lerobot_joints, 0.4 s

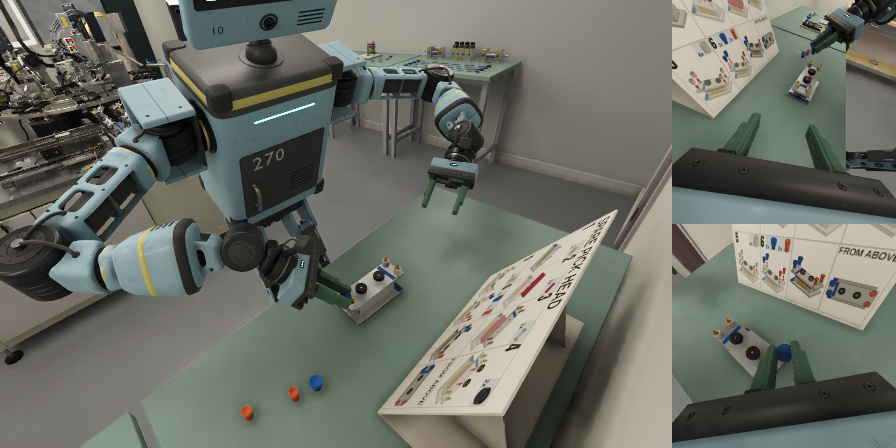R joints 87 60 -82 124 -128 39 27, 498 -148 956, 53 56 -63, 73 -68 0, 20. L joints 89 72 -85 114 -52 33 -61, 465 201 974, 26 -83 -50, -95 -30 0, 64. Torso joints 454. Base. Camera 815 -382 1424, -64 48 -60, 64 76 -9
{"right_j1.pos": 87.2, "right_j2.pos": 60.0, "right_j3.pos": -82.1, "right_j4.pos": 123.6, "right_j5.pos": -127.5, "right_j6.pos": 38.5, "right_j7.pos": 27.1, "right_grip.pos": 18, "left_j1.pos": 89.4, "left_j2.pos": 71.5, "left_j3.pos": -85.3, "left_j4.pos": 114.1, "left_j5.pos": -51.8, "left_j6.pos": 32.6, "left_j7.pos": -61.5, "left_grip.pos": 58, "t1.pos": 454.2, "forward.pos": 0.0, "left.pos": 0.0, "turn_left.pos": 0.0}

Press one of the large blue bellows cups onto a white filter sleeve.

{"right_j1.pos": 87.6, "right_j2.pos": 48.0, "right_j3.pos": -82.1, "right_j4.pos": 125.3, "right_j5.pos": -133.2, "right_j6.pos": 45.7, "right_j7.pos": 33.5, "right_grip.pos": 9, "left_j1.pos": 89.4, "left_j2.pos": 71.5, "left_j3.pos": -85.3, "left_j4.pos": 114.1, "left_j5.pos": -51.8, "left_j6.pos": 32.6, "left_j7.pos": -61.5, "left_grip.pos": 58, "t1.pos": 454.5, "forward.pos": 0.0, "left.pos": 0.0, "turn_left.pos": 0.0}
